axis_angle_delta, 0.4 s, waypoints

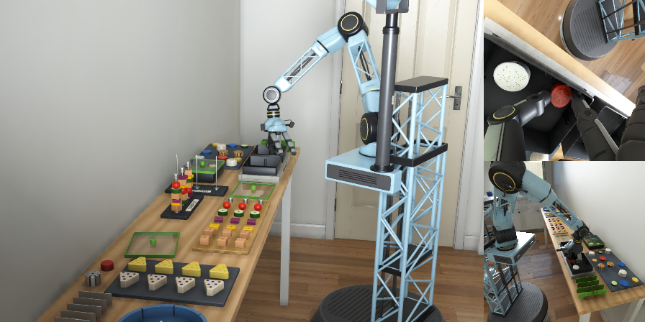R 541 56 929, -19 11 -97, -85 49 22, 37, tips 0 -37 174, 30 126 155, 0 23 191, -30 126 155. Base. Camera -1099 2315 1688, 61 -75 -27, -77 -63 0

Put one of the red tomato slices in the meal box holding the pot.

position: 0.0 0.0 0.0; gripper: 5.1; thumb: 0.0 -2.0 0.2; index: 0.0 0.0 0.0; middle: 0.0 0.1 0.0; ring: 0.0 0.0 0.0
base: 0.0 0.0 0.0
